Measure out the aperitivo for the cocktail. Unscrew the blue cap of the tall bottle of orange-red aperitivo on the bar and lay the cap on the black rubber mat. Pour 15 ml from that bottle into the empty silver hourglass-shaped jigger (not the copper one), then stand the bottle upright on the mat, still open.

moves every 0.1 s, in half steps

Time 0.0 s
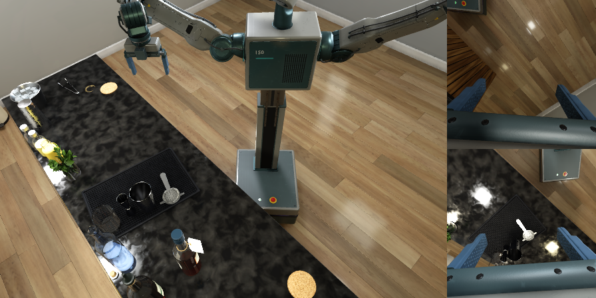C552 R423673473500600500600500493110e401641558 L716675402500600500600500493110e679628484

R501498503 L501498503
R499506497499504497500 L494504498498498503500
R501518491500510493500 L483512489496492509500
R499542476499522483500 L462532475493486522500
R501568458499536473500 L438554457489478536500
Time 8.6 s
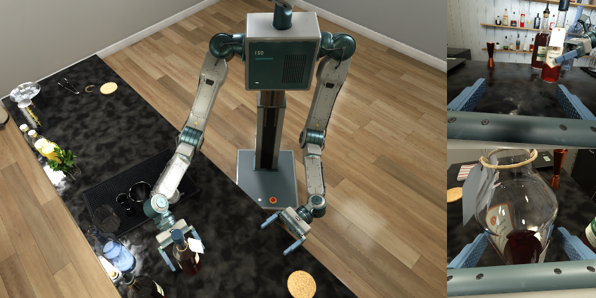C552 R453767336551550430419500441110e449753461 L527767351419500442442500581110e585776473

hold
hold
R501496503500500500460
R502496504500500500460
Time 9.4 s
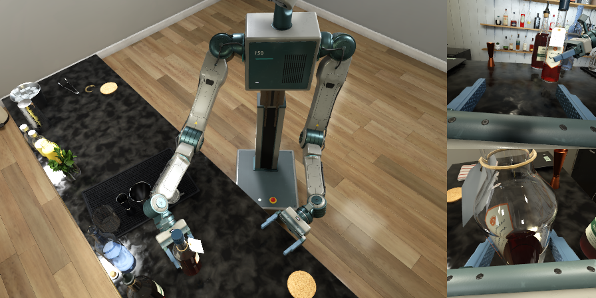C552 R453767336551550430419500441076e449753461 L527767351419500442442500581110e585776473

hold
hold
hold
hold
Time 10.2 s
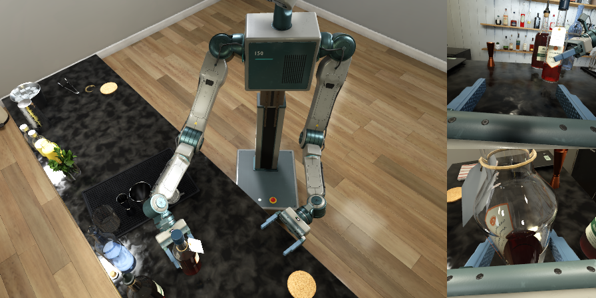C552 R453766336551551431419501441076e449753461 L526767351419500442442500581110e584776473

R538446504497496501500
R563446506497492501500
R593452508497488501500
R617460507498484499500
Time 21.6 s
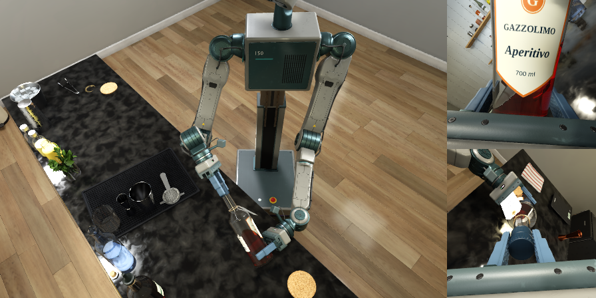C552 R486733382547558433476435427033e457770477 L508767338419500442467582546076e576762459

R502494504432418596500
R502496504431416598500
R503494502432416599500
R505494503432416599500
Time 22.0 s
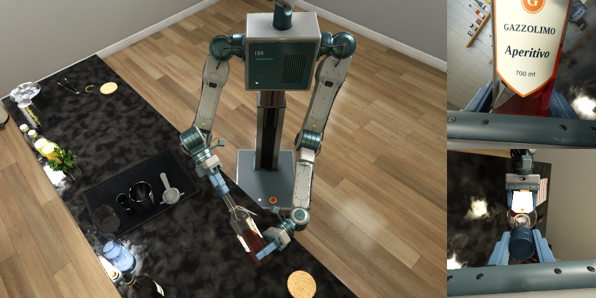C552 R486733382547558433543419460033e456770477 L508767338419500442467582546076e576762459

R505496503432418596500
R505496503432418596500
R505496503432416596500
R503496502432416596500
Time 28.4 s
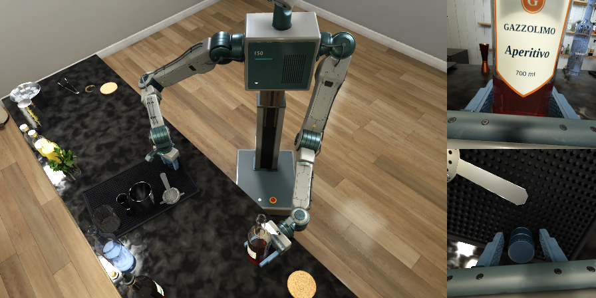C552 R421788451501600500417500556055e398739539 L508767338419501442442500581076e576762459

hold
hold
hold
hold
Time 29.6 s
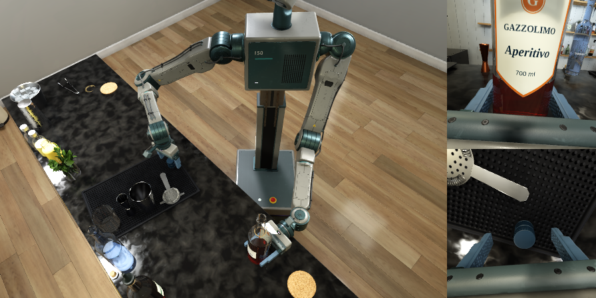C552 R422779450503600500419502559095e395733536 L508767339419500442442500581076e576762459

R556408436501536462500
R574420417502544453500
R588436402501548448500
R596450393502550446500
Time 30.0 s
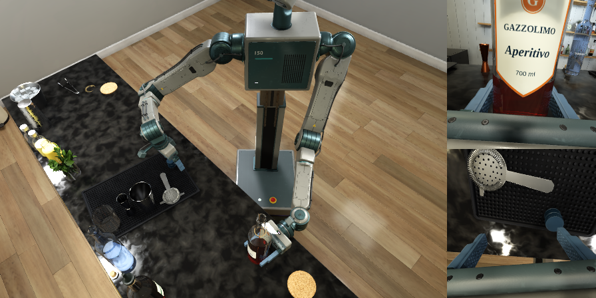C552 R432766438525597498436518575110e401744523 L508767339419501442442501581076e576762459

R603462391502550446500
R607470388503548447500
R607476388503546447500
R606478386504544450500
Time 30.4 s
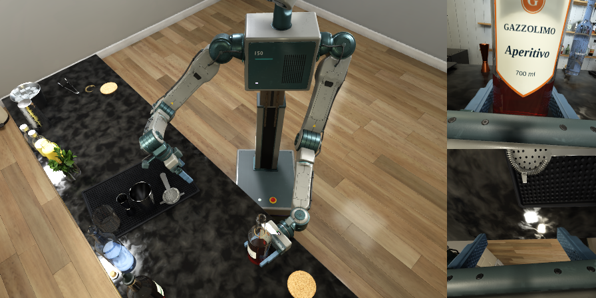C552 R448762420550586490465530589110e415757506 L508767339419501442442500581076e576762459

R603476386506542451500
R602474385506542451500
R600472384507542452500
R597468384507542452500
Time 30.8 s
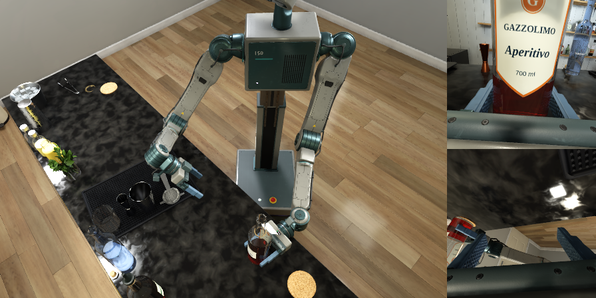C552 R463759402567571480495532595110e429764492 L508767339419501442442500581076e576762459

R594464382507542452500
R591462383509540453500
R590460382509540453500
R588460381509542453500
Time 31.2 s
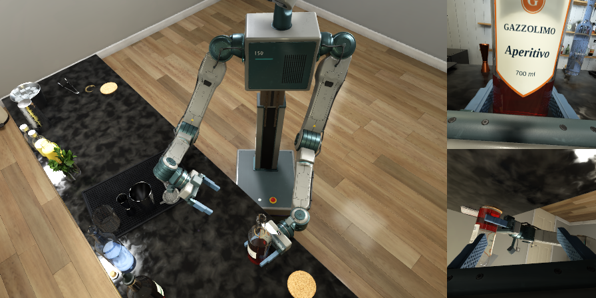C552 R476754386577556469519526595110e443766481 L508767339419501442442500581076e576762459

R586460380509542453500
R585462381508542455500
R585464386507540457500
R585472393506536461500
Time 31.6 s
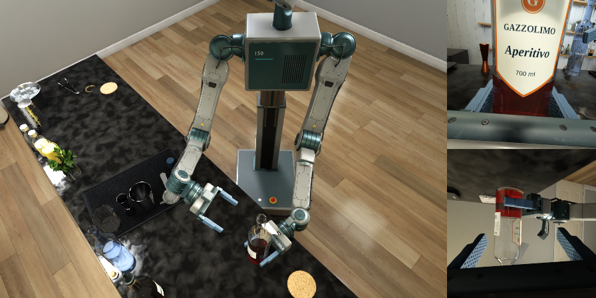C552 R491748364580536452547510588110e457767472 L508767339419501442442500581076e576762459

R583482406505528470500
R579494420504520479500
R577506433
R573514443
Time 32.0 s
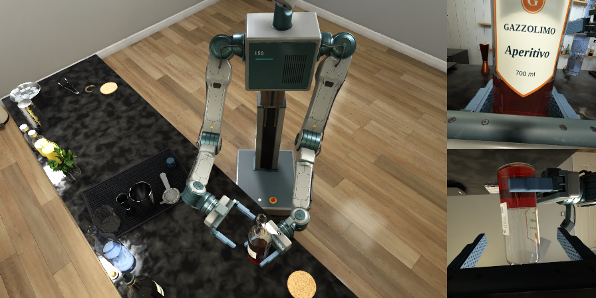C552 R504747350578527444558500581110e470765465 L508767339419500442442500581076e576762459

R571516451
R563516458
R550512468
R538508479
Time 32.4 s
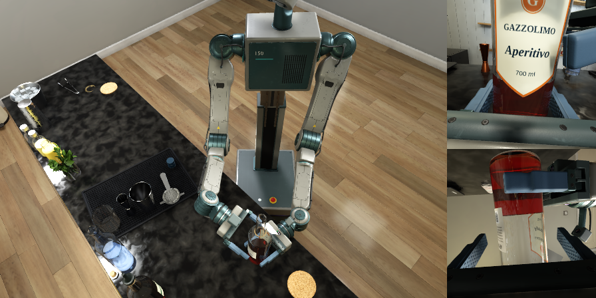C552 R514750342578526443559500581110e479762461 L508767338419500442442500581076e576762459

R521502490
R512498496
hold
hold
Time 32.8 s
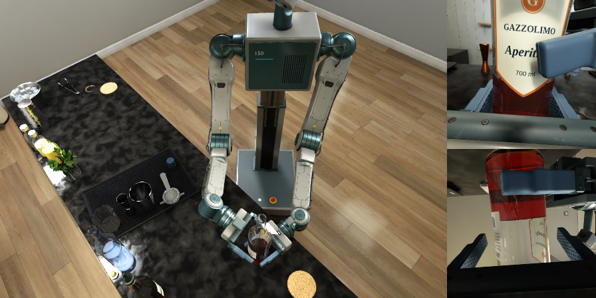C552 R516751340578526443559500581110e481761459 L508767339419500442442500581076e576762459

hold
hold
hold
R501496506
R500496507
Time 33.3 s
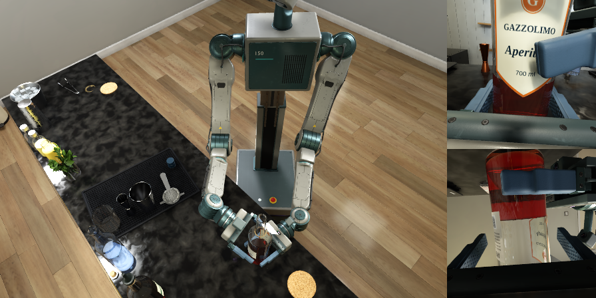C552 R516751340578526443559500581110e481761459 L508767339419500442442500581076e576762459

hold
hold
hold
hold
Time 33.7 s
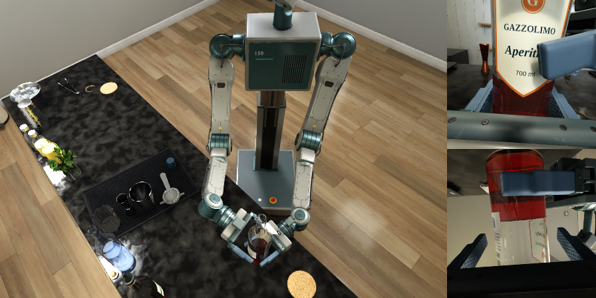C552 R516751340578526443559500581110e480761459 L508767339419500442442500581076e576762459

R502494504498500499460
R502494504498500499460
R502494504500500500460
hold
R502494504500500500460
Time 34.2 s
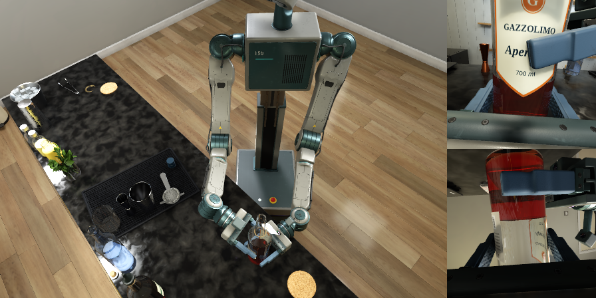C552 R516751340578526443559500581076e480761459 L508767339419500442442500581076e576762459

R502496504500500500460
R502496504500500500490
R502496504500500500490
R501496506500500500490 L504492505499500502500
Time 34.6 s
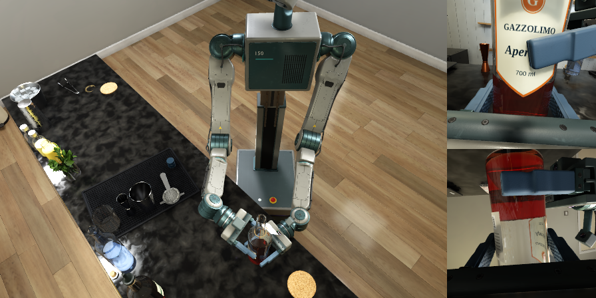C552 R516751340578526443559500581076e480761459 L508767338419501442442500581076e576762459

hold
hold
hold
hold
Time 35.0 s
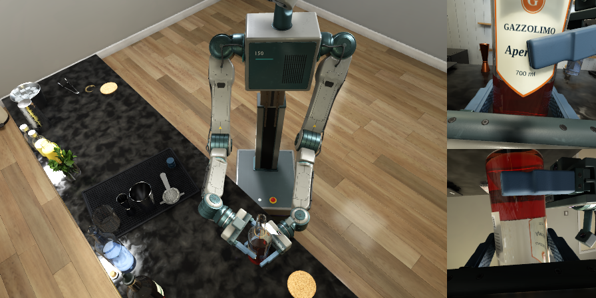C552 R516751340578526443559500581076e480761459 L508767338419501442442500581076e576762459

hold
L502490504499500502534
hold
hold
R502490504
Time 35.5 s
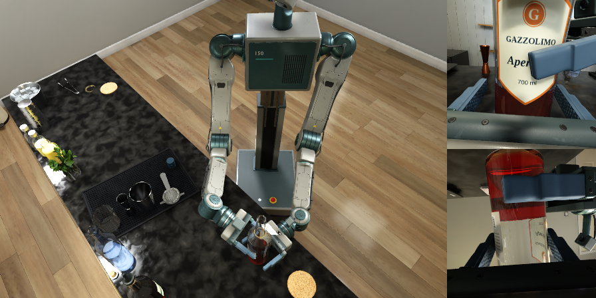C552 R516752340578527443559499581076e480761460 L508766338419500442442501581110e576762459

L502500508
hold
hold
hold
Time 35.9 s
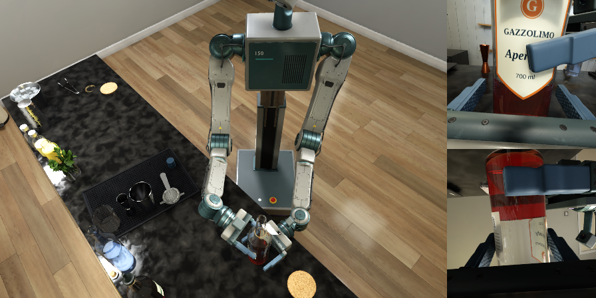C552 R516751340578526443559499581076e480761459 L508767338419500442442500581110e576762459

hold
hold
L509496508
L518494517
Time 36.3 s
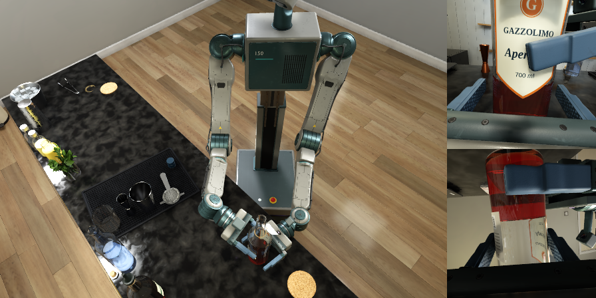C552 R516751340578526443559499581076e480761459 L508767339419500442442500581110e576762459

R501492506 L536494529
R497490508498502499500 L556494542
R484486513497506501500 L573494553
R465480520497512501500 L582494561
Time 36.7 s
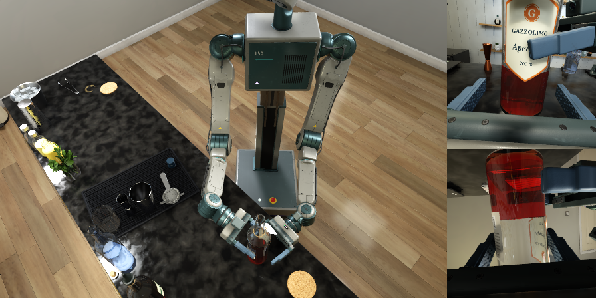C552 R515751341577526442561500580076e480762460 L517767344419500442442500581110e579768465

R439472532500518500500 L576494559
R414464544500526500500 L562494548
R390458555500532500500 L540494534
R378456561500538500500 L523494520
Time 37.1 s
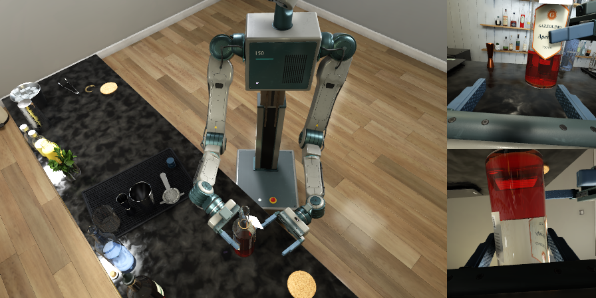C552 R501747347568527432571500570076e474767466 L526766351419500442442500581110e583775473

R371456566500540500500
R370458570500542500500
R372458571501542503500
R372458574501542503500
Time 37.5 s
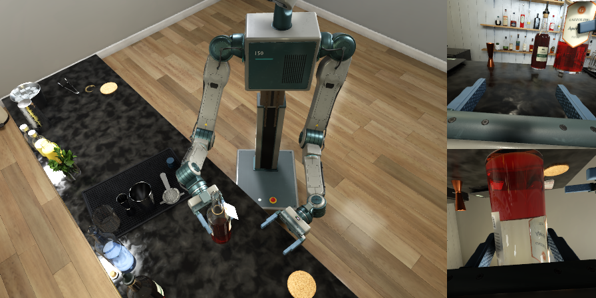C552 R481741356551529419585499553076e460772478 L526767352419500442442500581110e584776473

R372454574502540504500
R372452574502538504500 L502496504
R374448572504538505500
R374448572504538508500 L502496504
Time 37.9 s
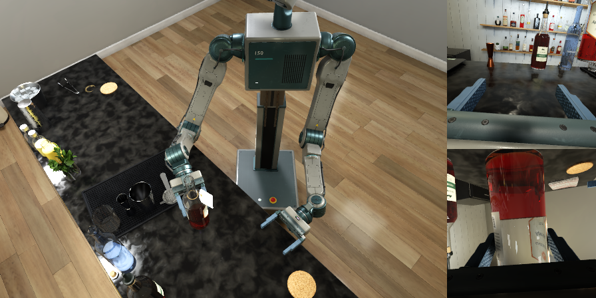C552 R460735367532531411594500534076e443771489 L526767352418500442442500582110e584776473

R374448575508538510500
R374446575510538511500
R373450577511538512500
R372452579512538515500
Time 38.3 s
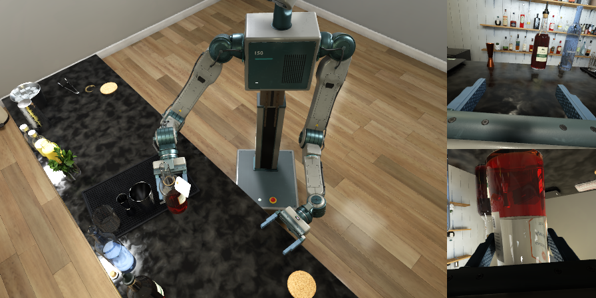C552 R440728378512538408599504515076e424763499 L526767352418500442442500582110e584776473

R372458579513540516500
R374466580516540520500
R376474579517540521500
R382486578520540525500
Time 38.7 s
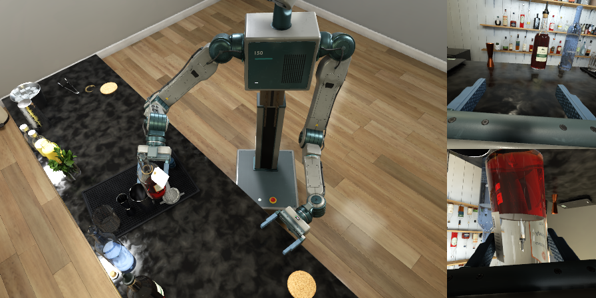C552 R420725390489546412599513495076e407749510 L526767352418500442442500582110e584776473

R387496577520538528500
R393506576522536529500
R397516576524534530500
R403526575525530531500
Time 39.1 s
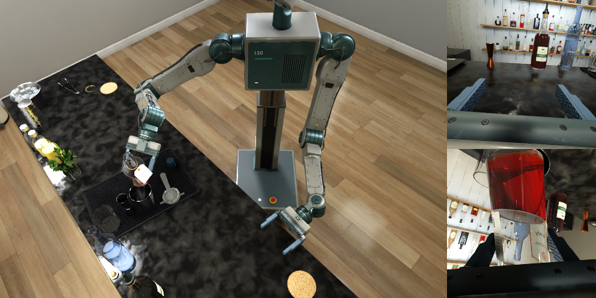C552 R404727401466553422593529479076e397736521 L526767352418500442442500582110e585776473

R406534574527528532500
R410540575529526533500
R413546574530524534500
R417550575531522532500
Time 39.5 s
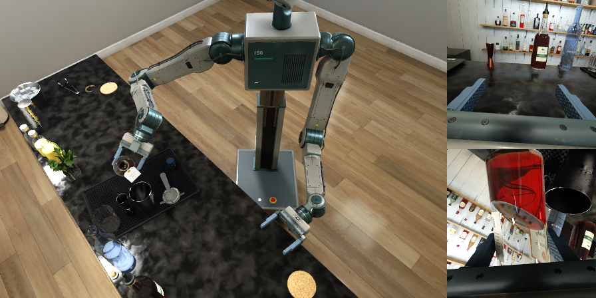C552 R389734411447556436583548473076e392726529 L526767352418500442442500582110e585776473

R420552574531522532500
R419554576533520534500
R422558578532518535500
R422560578532518535500
